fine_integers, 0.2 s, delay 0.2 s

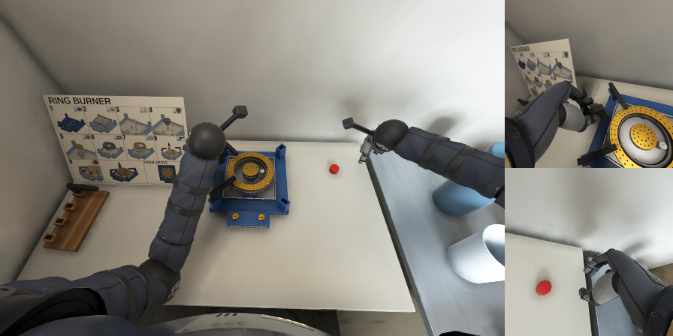R 623 -317 94, -1 0 -100, 90 -44 -1, 32, tips 15 23 124, 24 70 125, 7 71 126, -10 40 66, -22 39 60. L 522 161 168, 20 -17 -97, -65 -76 0, 6, tips 15 -36 124, 24 -57 126, 6 -58 125, -10 -43 56, -22 -41 51. Base. Head 6 54. Camera 123 7 672, 58 6 -81, 10 -100 0
62280,-31716,9431,-26586,-16656,64,3199,1463,2338,12440,2376,6992,12528,672,7081,12550,-990,4001,6590,-2154,3860,6002,52215,16131,16843,28406,-10516,3715,606,1465,-3645,12429,2404,-5722,12576,604,-5779,12530,-1003,-4322,5561,-2182,-4146,5092,0,0,0,993,9503

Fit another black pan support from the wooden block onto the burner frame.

62254,-31714,9395,-26578,-16657,65,3193,1480,2284,12409,2382,7062,12526,688,7109,12537,-996,3997,6583,-2108,3911,5958,58364,5872,16250,28253,-10706,3760,0,1803,-6456,11161,2088,-4221,11972,527,-4466,11840,-1016,-4352,5542,-2141,-4145,5090,3,1,-2,981,9503
